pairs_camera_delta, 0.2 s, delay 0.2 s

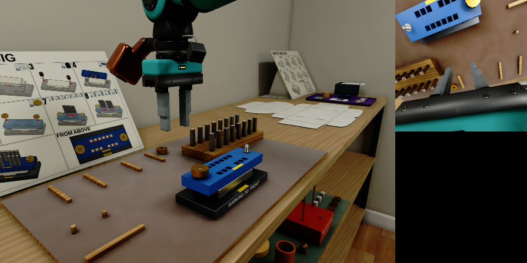R -44 -18 535, 1 96 28, -71 20 -67, 39. Camera 258, -1 -96 -28

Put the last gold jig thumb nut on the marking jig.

position x=-41 y=-26 z=+102 rotation rx=-0.3 ry=-53.1 rz=-15.3
